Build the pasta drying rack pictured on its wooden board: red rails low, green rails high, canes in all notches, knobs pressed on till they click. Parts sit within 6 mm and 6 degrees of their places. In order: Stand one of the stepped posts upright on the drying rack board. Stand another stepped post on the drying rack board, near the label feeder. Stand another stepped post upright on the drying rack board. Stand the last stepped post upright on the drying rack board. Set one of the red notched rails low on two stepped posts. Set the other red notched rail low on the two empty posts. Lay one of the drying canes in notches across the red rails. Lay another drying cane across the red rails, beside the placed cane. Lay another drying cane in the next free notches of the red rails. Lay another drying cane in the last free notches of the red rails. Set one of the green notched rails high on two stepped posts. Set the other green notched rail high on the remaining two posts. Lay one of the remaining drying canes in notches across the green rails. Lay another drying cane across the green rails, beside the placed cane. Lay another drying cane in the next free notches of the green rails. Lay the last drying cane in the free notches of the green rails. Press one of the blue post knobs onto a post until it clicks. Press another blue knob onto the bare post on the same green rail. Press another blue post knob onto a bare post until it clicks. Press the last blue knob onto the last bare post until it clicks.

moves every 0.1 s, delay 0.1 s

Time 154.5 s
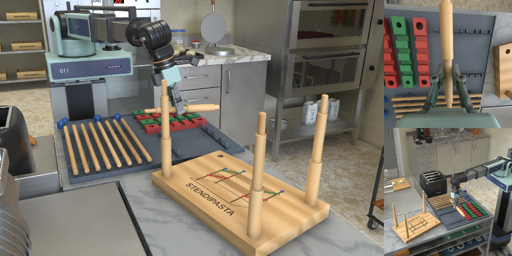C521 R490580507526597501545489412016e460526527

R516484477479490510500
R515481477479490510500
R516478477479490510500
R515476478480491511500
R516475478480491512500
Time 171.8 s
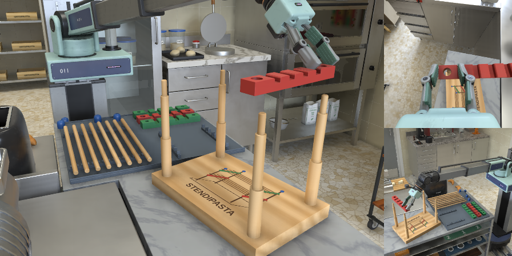C521 R559528411544568442420500440044e518492465

hold
R500503499
hold
hold
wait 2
R501507500
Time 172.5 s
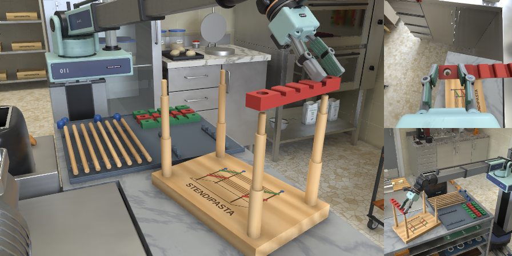C521 R560531409544568442420500439044e519496461

R502514500499499500500
R502522500
R501524500
R500524501
R499525501
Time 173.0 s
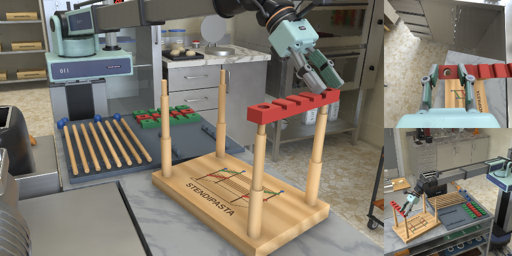C521 R561538409545568442421500439044e519502461

R500526500
R500529500
R500537500
R500543500
R500545500
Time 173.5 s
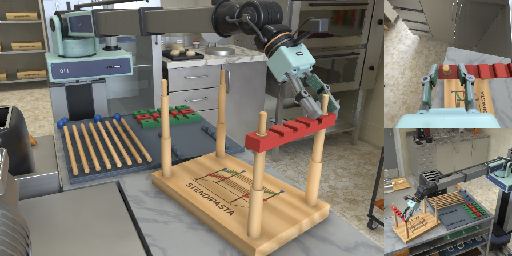C521 R561550409545568442421500439044e519512461

R499544500
R500537500
R499529501
R500517501
hold
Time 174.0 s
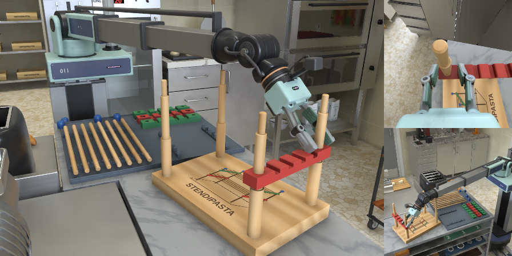C521 R560566409545567442421500439044e519528461

R500502500
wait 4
R500500500500500500510
R500500500500500500505
hold
hold
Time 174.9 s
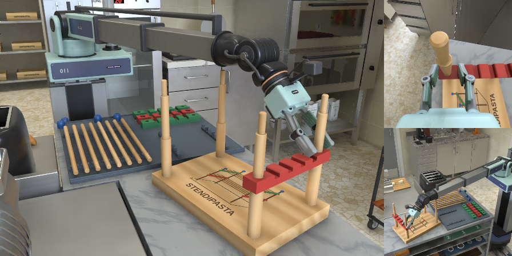C521 R561568409545568442421500439044e519529461

hold
hold
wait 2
R494489510
R487479522
R481473539501501501500
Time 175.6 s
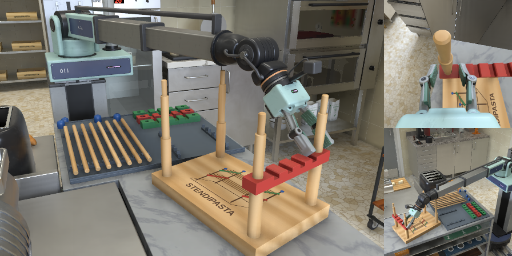C521 R560566410545568442421500439049e519529461

R478475551501502502500
R480487558501503503500
R482499561501503503500
R483508561501503503500
R483513559502503503500
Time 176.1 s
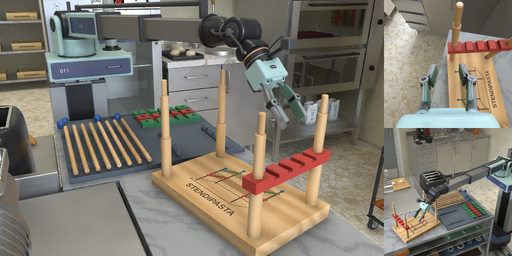C521 R552560431541570441419498441049e512521481

R483514558502504503500
R481514555
R479513555502503501500
R476512554501503501500
R474510554502503501500
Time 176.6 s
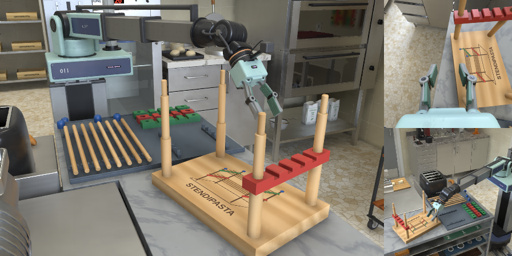C521 R544565455537572441417497445049e506525504

R473509554502503501500
R472508556502503500500
R469508558502503500500
R468508561502503500500
R468509563502503500500
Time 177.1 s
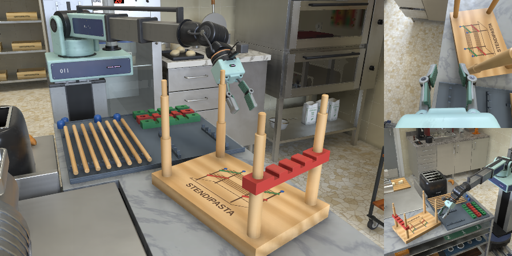C521 R532569478534574441414498448049e496527526

R468510563502503500500
R469511564502503500500
R470512565502503500500
R471512565502503500500
R472511566502503500500
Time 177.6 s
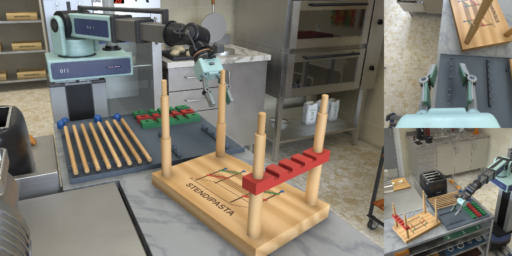C521 R519573505531575442412500452049e483530551

R472509565501504501500
R472507566501504501500
R471506566502503501500
R471506565502503501500
R470506565502503501500
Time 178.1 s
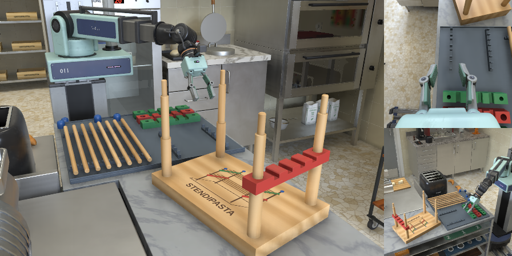C521 R508577532528576442410500457049e472533576

R471510564502503500500
R473514561502503500500
R478522548
R485526533501502500500
R492521518
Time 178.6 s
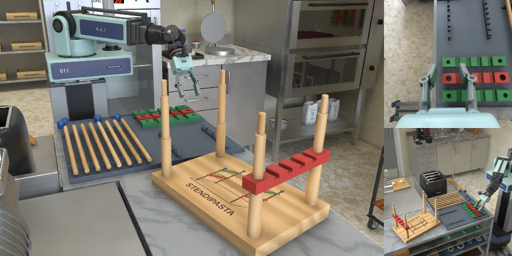C521 R497582556525577442408500460049e460536599

R497512508
hold
hold
hold
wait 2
R500512499500500501500
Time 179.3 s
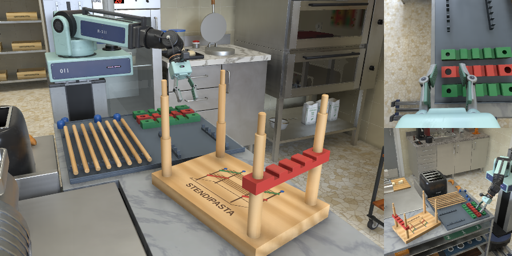C521 R495586560525578442408500461049e458540603

R501524499
R501531499
R501527500
R500517500
hold
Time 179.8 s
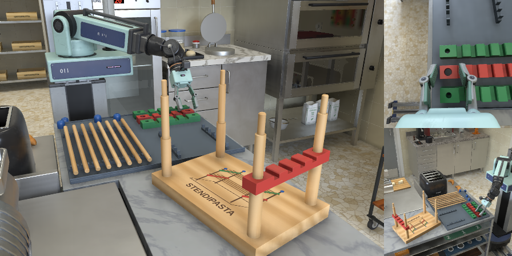C521 R496595559524578442408500461049e459546602

R499503500
hold
hold
R500500500
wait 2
R500500500500500500460
R500500500500500500460
R500500500500500500460
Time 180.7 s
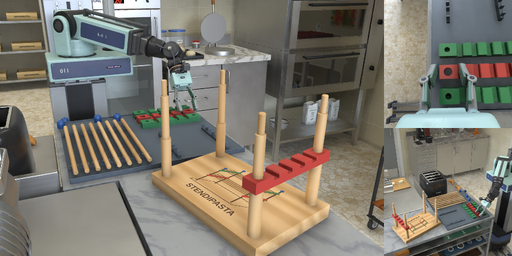C521 R495597559524578442408500461049e459548602

R500500500500500500460
R500500500500500500490
R500500500500500500490
R500500500500500500490
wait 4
R500486500
R501472498
R502457490
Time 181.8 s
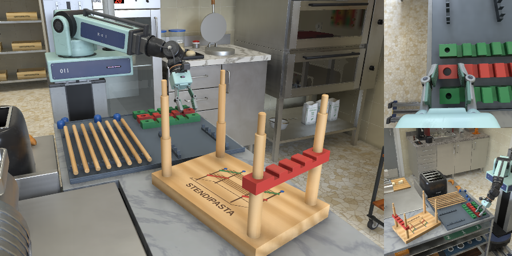C521 R495595559524578442408500461044e459547602

R505451479500499500500
R509453465500497500500
R511459454500496500500
R513465446499496500500
R513468443499496500500
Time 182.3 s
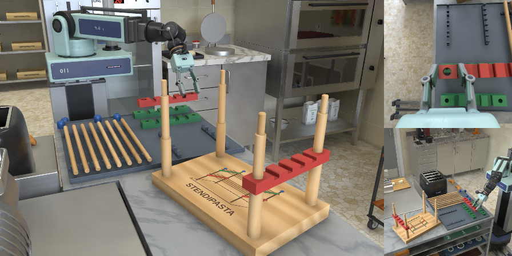C521 R498577548526578444409500458044e461533594

R513468442499496500500
R513467444500496500500
R512467447500496500500
R511469453500496500500
R508478468
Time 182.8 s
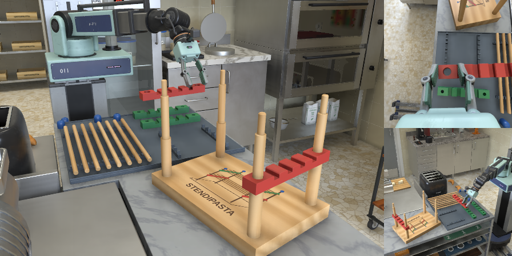C521 R504563525529579446412500453044e466522573

R504488483
R501496495
hold
R499499500499500500500
R500500500
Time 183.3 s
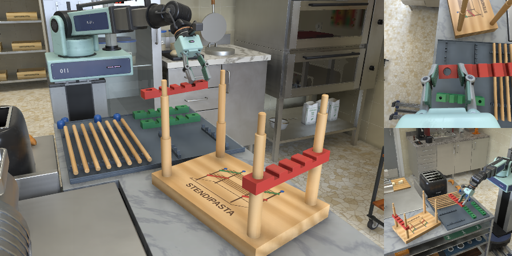C521 R505559518530578446413500451044e468517565

hold
hold
R500512509500502501500
R499525518500503500500
R499538527500505500500
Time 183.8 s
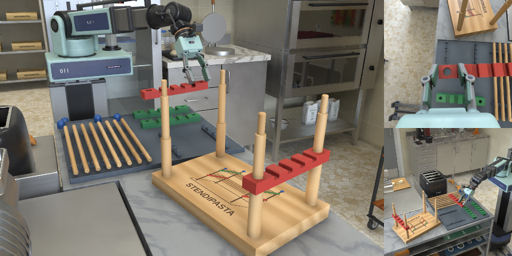C521 R505561519530578445412500452044e468518565

R499543531499505500500
R499545532500506500500
R499545531500505500500
R499544524500505500500
R499542518
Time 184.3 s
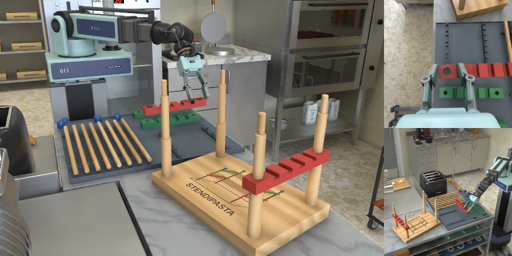C521 R505579532526578443409500459044e469532577

R499538510
R500533505
R500526501
R500519500
R500511500
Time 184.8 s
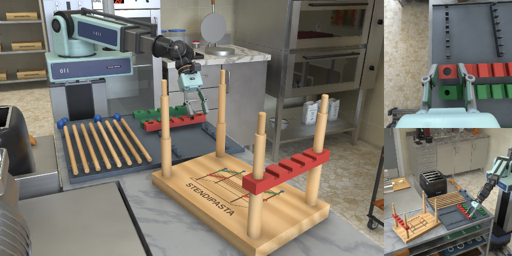C521 R505593535525578442408500461044e469545581

hold
R500501500
hold
hold
R500500500500500500510
R500500500500500500505
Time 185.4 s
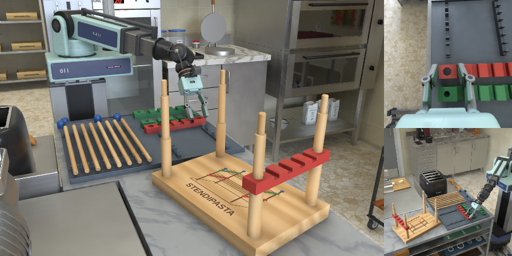C521 R505595535524578442408500461044e470547581

hold
hold
hold
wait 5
R501504500
R501507500
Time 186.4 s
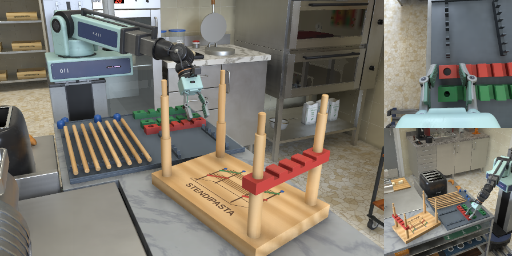C521 R505595535525578442408500461049e470547581

hold
R501504500
hold
hold
hold
R500500500500500499460
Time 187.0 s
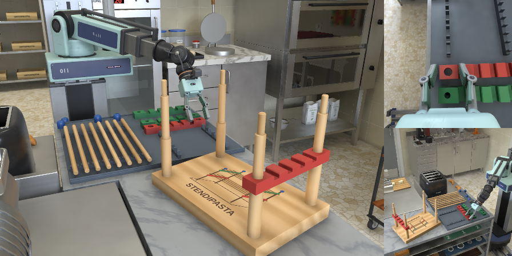C521 R505597535524578442408500461049e470549581

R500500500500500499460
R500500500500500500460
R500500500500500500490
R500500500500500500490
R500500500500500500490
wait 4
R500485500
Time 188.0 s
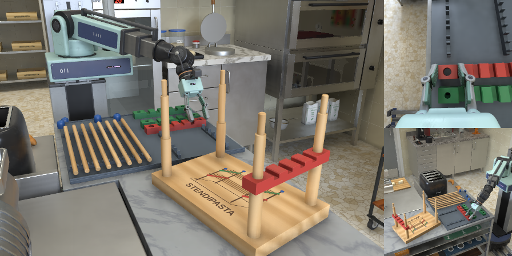C521 R505597535525578442408500461044e470549581

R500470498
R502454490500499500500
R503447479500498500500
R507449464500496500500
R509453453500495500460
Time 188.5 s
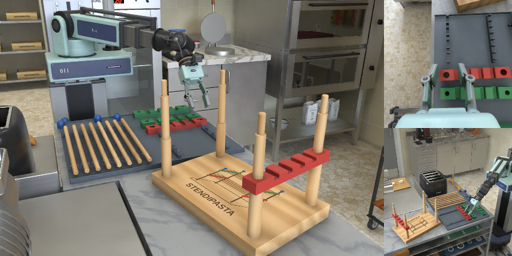C521 R506582531525578443409500460037e470539579

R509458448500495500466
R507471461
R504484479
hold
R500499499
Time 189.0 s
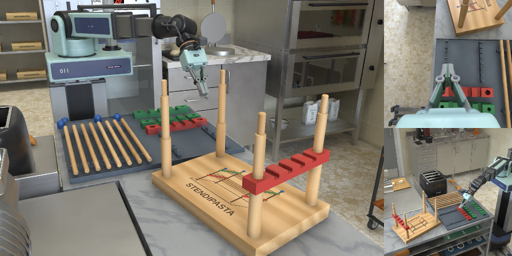C521 R508569516528578444411500455000e473526563

hold
R500500500
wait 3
R499499504500500500540
R499500509499500499540
R497510520497501499540
R496522530495502498540
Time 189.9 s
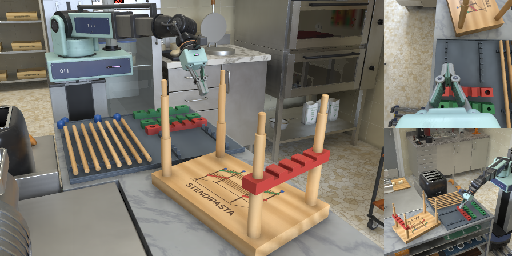C521 R508569517529578444411500455001e472525564

R494534540493503497529
R493539545493503497500
R494538540494502497500
R496534531496501498500
R498522518
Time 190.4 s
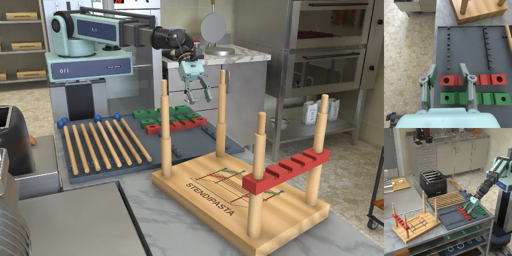C521 R506581532529572436409500458049e468539581

R499512508499500499500
hold
R499501500500500500500
R500500500
hold
hold
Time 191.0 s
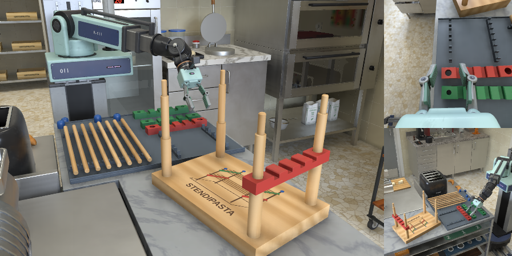C521 R506587536530570435409500458049e467544586

R500512499
R501524497
R501530497
R501527498
R500517500
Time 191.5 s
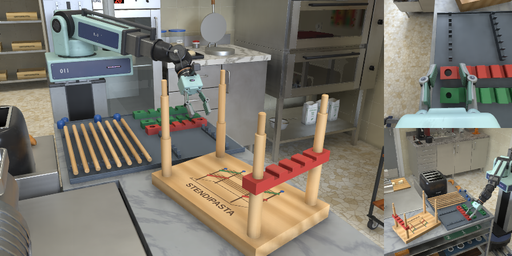C521 R506594535530570435409500459049e468549585

hold
hold
R500500500
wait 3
R500500500500500500460
R500500500500500500460
R500500500500500500460
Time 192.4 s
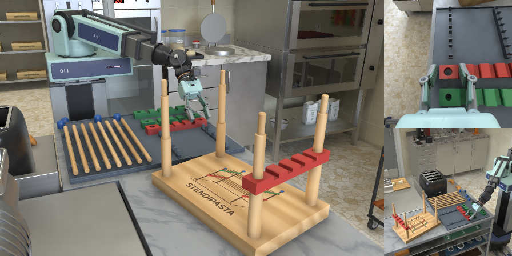C521 R506597535530570435409500458049e468552585

R500500500500500500460
R500500500500500500490
R500500500500500500490
R500500500500500500490
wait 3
R500485500
R500470498
R501454490500499500500
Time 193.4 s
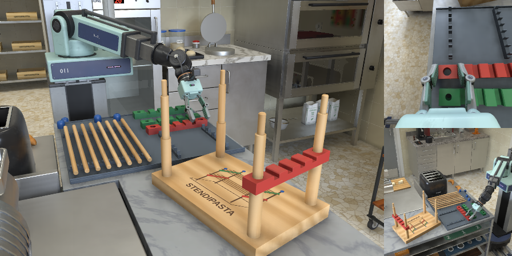C521 R506596535530570435409500458044e468552585

R503448479
R506449465500497500500
R508453454499496500500
R509457447499495500500
R508459445499495500500
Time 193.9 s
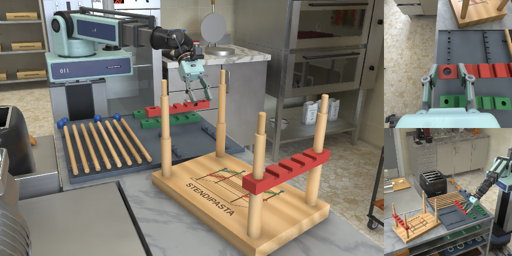C521 R507577526532570436410500456044e469536576

R508459448500495501500
R507461454500496500500
R505472469
R502485484499499500500
hold
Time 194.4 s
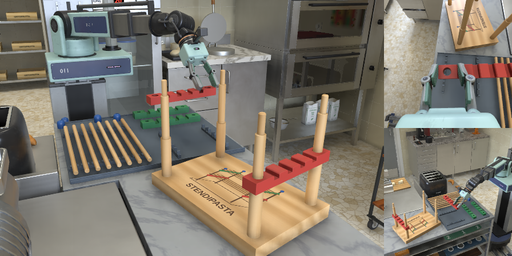C521 R511560506536570438413500450044e471522557

R500499499
hold
hold
R500490497
R501479492500499500500
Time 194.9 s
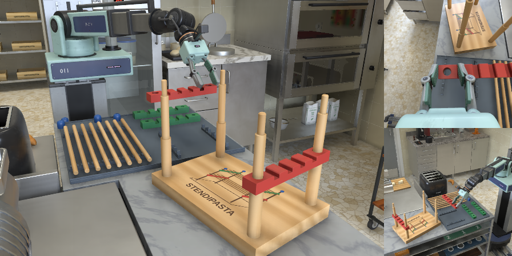C521 R511559504536570438413500450044e472521556

R503468477500498500500
R506463461500496500500
R508460449500495500500
R508458444499495501500
R507457444499495501500
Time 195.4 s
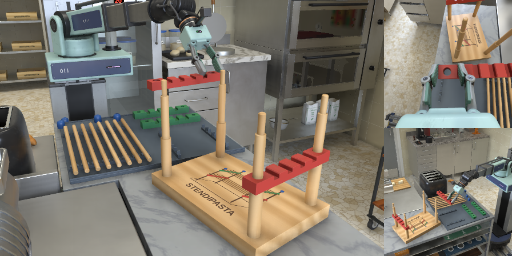C521 R513546492538570440416500446044e473511546

R507458444499495500500
R508463446500495500500
R509471450500495500500
R509486460500496500500
R507499471
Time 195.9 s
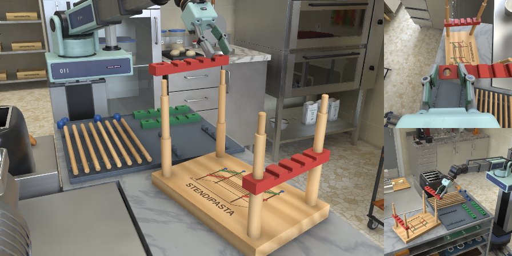C521 R516531470542570443420500440044e476497523

R504505483
hold
hold
hold
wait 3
R500508501499499499500
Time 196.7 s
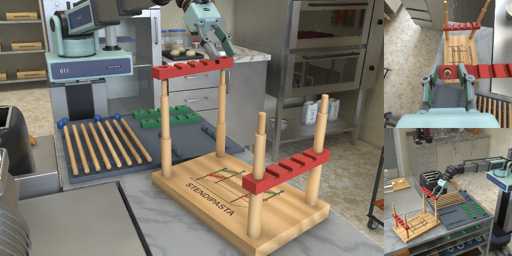C521 R517532464543570443421500439044e477497515

R501515501
R501522501
R500524500
R500524500
R499524500
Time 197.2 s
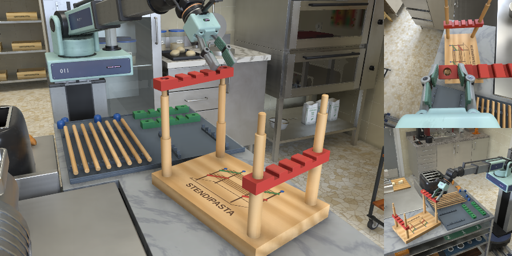C521 R518538464544569443421500439044e477502515

R500527500
R500530500
R500536501
R500542501
R500545501
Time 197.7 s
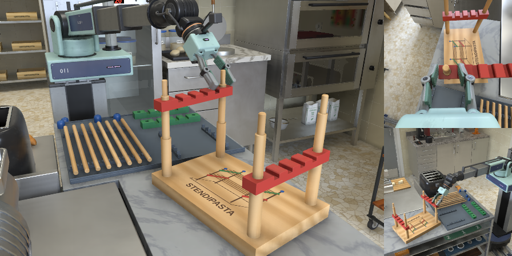C521 R518551464544569443421500439044e477513515

R500544500
R500537500
R500529500
R500518500
hold
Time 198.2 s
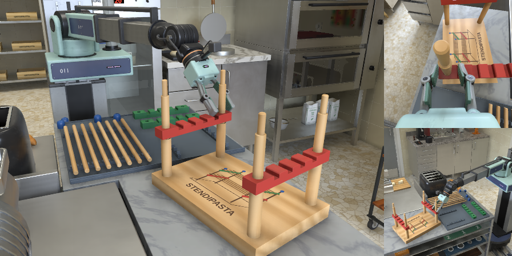C521 R518567464544569443421500439044e477527516

hold
R500503500
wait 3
R500503500501500500510
R500503500501500500505
hold
hold
